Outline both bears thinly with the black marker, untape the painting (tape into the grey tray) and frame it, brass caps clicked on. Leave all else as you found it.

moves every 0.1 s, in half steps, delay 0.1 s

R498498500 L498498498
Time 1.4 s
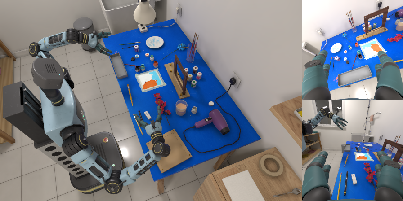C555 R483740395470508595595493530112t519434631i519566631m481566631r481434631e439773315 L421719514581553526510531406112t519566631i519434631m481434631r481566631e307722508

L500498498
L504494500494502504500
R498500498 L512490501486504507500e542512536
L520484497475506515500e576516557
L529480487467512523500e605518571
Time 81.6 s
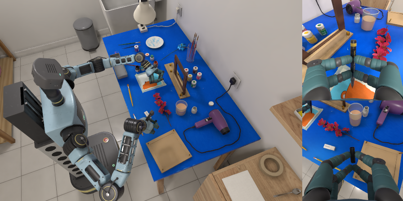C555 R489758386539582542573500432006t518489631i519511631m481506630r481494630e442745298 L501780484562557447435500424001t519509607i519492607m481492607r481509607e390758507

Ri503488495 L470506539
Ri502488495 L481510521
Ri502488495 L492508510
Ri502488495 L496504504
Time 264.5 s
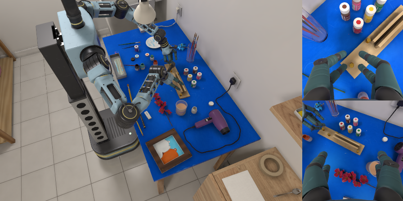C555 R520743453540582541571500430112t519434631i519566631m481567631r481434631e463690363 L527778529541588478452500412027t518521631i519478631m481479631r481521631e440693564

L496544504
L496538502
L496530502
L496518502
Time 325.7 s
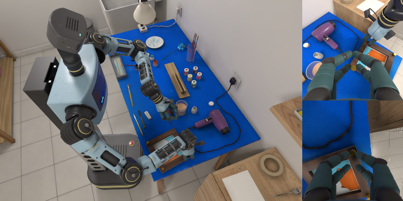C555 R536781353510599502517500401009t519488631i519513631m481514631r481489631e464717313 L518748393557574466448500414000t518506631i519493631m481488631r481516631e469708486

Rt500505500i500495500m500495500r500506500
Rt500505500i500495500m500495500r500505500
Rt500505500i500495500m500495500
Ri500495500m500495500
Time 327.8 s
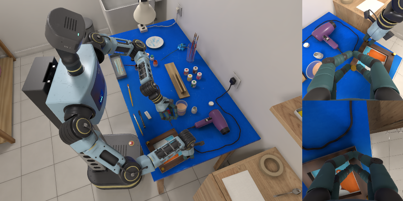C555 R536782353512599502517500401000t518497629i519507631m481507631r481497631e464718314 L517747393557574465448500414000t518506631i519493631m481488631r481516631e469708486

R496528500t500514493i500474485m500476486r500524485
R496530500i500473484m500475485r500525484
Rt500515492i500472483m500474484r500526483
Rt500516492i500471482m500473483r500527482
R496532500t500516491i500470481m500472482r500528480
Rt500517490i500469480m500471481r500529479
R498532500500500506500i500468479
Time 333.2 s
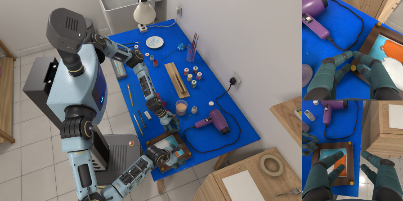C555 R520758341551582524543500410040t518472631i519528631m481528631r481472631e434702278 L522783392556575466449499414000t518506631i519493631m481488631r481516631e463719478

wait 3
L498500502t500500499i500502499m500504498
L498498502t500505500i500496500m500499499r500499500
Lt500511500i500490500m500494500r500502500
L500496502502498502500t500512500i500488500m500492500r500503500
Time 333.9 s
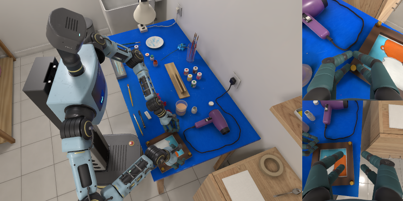C555 R520758341551582524543500410040t518472631i519528631m481528631r481472631e434702278 L522783392556575466449499414001t518509631i519492630m481487631r481516631e463719478

L500488500507498512500t500509500r500504500
L502480496515500523500
L502474494519500533500r500501500
L502472492520500535500
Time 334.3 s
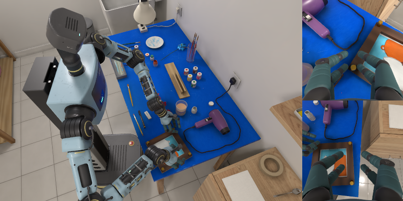C555 R520758341551582524543500410040t518472631i519528631m481528631r481472631e434702278 L522781392551581470450500414022t518520631i519481631m481481631r481520631e467716476

L502480494522500537500
L502490496522500537500
L504498496522500537500
L504500496522500537500
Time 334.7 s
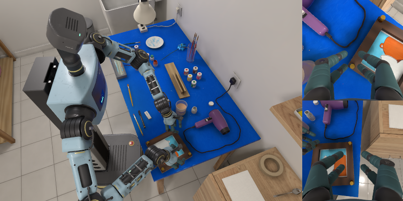C555 R520758341551582524543500410040t518472631i519528631m481528631r481472631e434702278 L523779391533593481450500414023t518520631i519481631m481480631r481520631e473712468

L504502498522500537500e529474431
L504502498520500535500
L502500498513500525500
hold
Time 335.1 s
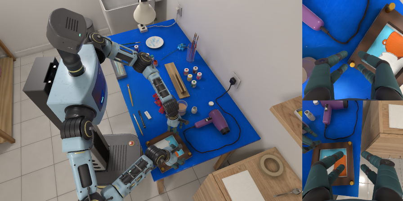C555 R520758341551582524543500410040t518472631i519528631m481528631r481472631e434702278 L523780390513599493450500414023t518520631i519481631m481480631r481520631e477708457

L498498502502500504500
hold
hold
hold
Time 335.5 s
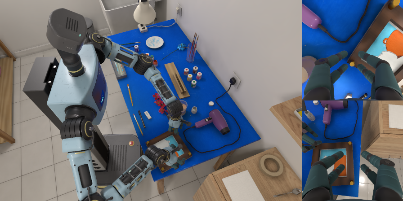C555 R520758341551582524543500410040t518472631i519528631m481528631r481472631e434702278 L523780390509599495450500414023t518520631i519481631m481480631r481520631e477708456

L498502502
L498502504t500496500i500504500m500505500r500495500
L498502506
Lt500496500
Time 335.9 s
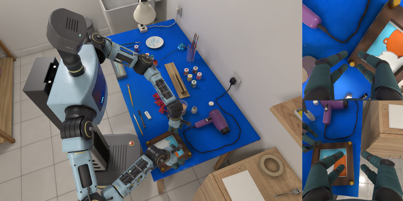C555 R520758341551582524543500410040t518472631i519528631m481528631r481472631e434702278 L523780391509599495450500414018t518517631i519483631m481483631r481517631e477708456

Lt500496500i500504500m500505500r500495500
Lt500496500m500504500r500495500
Lt500496500i500504500m500504500
Lt500496500i500504500m500505500r500495500
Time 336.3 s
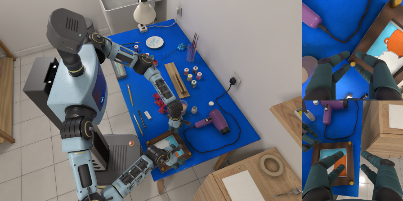C555 R520758341551582524543500410040t518472631i519528631m481528631r481472631e434702278 L523780391509599495450500414010t518513631i519487631m481488631r481512631e477708456

Lt500496500r500495500
Lt500496500i500504500m500505500
Lt500496500m500505500r500495500
Lt500496500i500504500m500505500
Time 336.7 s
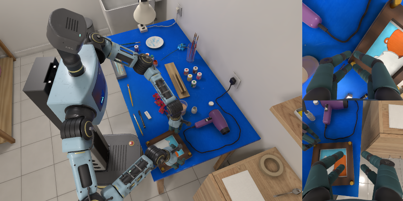C555 R520758341551582524543500410040t518472631i519528631m481528631r481472631e434702278 L523780391509599495450500414001t518508631i519491631m481492631r481507631e477708456

Lt500496500i500504500
hold
L498502502t500498499i500503499m500505498r500495498
L498504502t500497498i500505498m500507497r500492497
hold
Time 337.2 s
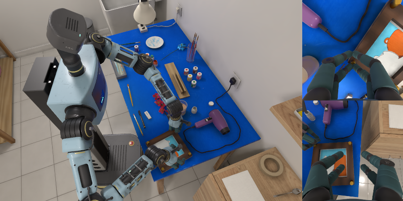C555 R520758341551582524543500410040t518472631i519528631m481528631r481472631e434702278 L523781391509599495450500414000t518506631i519492631m481494632r481506632e477708456

Lt500497499i500505498m500507497
Lt500497499
hold
L498500502
Lr500494497
Lm500506497
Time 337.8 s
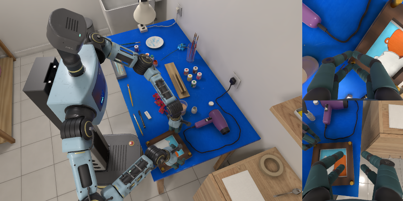C555 R520758341551582524543500410040t518472631i519528631m481528631r481472631e434702278 L523781391509599495450500414000t518505631i519493631m481494632r481506632e477708456

hold
Li500504498
L498500502
Lr500495497
hold
Lt500498499m500505497
Lr500495498
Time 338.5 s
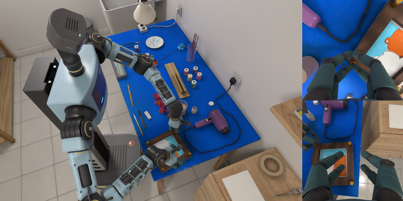C555 R520758341551582524543500410040t518472631i519528631m481528631r481472631e434702278 L523781391509599495450500414000t518505631i519493631m481494631r481506631e477708456

hold
L498502502m500505498
L498508502
L498514502
L498520502m500505498r500496498
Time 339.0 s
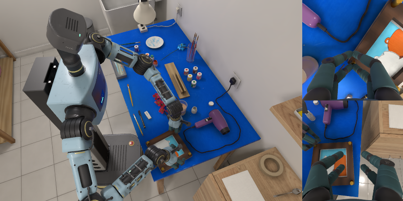C555 R520758341551582524543500410040t518472631i519528631m481528631r481472631e434702278 L523781391509599495450500414000t518506631i519493631m481494631r481506631e477708456

L498524502
L498524502m500504498
L500526502
hold
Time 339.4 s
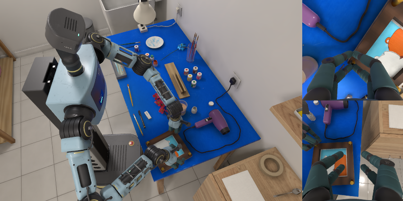C555 R520758341552582524543500410040t518472631i519528631m481528631r481472631e434702279 L523782391509599495450500414000t518506631i519493631m481493630r481506630e477709454

L498526504i500503498
L498528504r500497500
hold
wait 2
Lr500498500
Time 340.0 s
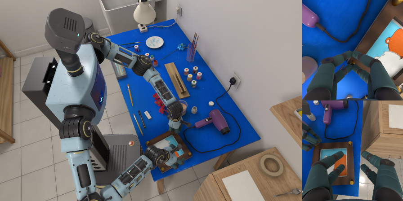C555 R520758341552582524543500410040t518472631i519528631m481528631r481472631e434702279 L523782391508600496449500414000t518505631i519492630m481493629r481506629e477709454

hold
Lm500504500
L498528504498500498500
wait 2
L498510504498500496500t500499499i500503499r500498500
L496492504496500494500t500507501i500495501m500494502r500507502
L490466504493500488500t500522502i500480502m500478504r500524504
L484440505489500483500t500531501i500470501m500466502r500535502
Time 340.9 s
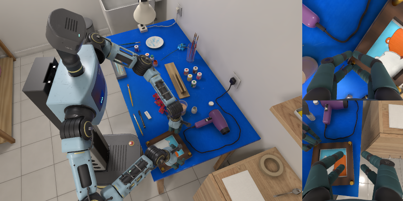C555 R521758341551582525543500410040t518472631i519528631m481528631r481472631e434702278 L523781391510599495449500414010t518513632i519487631m481488631r481512630e477709456

L470418509485500475500t500526500i500474500
L458414510483500471500
L449420512481500467500t500505499m500493499r500507499e486492587
L445426514480500465500m500498499
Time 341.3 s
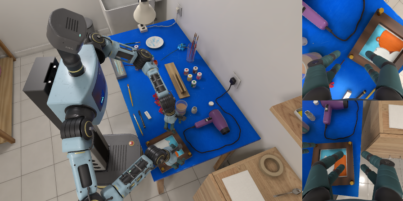C555 R520758341551582524543500410040t518472631i519528631m481528631r481472631e434702278 L518768392525596486449501414060t518538632i519462631m481460631r481540631e475708470

L445432514478500465500m500501500r500499500
L445434514479500467500m500501500r500499500
L449440512481500469500
L456448510483500473500m500501500r500499500
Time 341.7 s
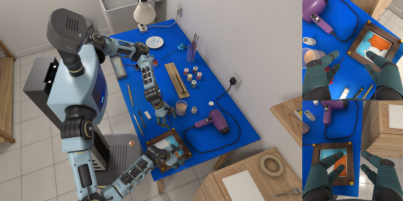C555 R520758341551582525543500410040t518472631i519528631m481528631r481472631e434702278 L510757393543587475449500414061t518538631i519462631m481461631r481540631e471708482

L470466507
Lm500501500r500498500
L494494502498500496500m500501500r500499500
hold
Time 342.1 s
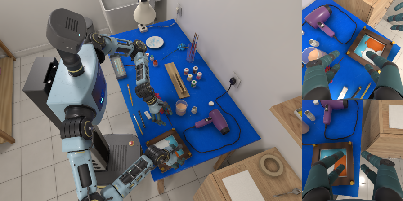C555 R520758341551582524543500410040t518472631i519528631m481528631r481472631e434702278 L506752394549582471450500414061t518538631i519461631m481461631r481539631e469709486

hold
hold
hold
hold
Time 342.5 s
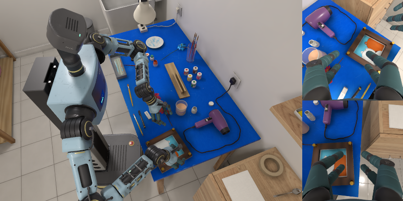C555 R520758341551582524543500410040t518472631i519528631m481528631r481472631e434702278 L506752394550582471449500414061t518538631i519461631m481461631r481539631e469709486

hold
hold
hold
hold
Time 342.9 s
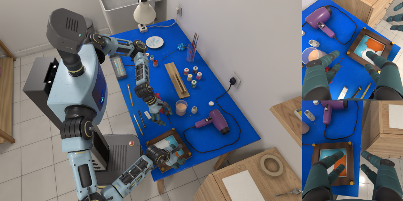C555 R520758341551582524543500410040t518472631i519528631m481528631r481472631e434702278 L506752394550582471449500414061t518538631i519461631m481461631r481539631e469709486

done
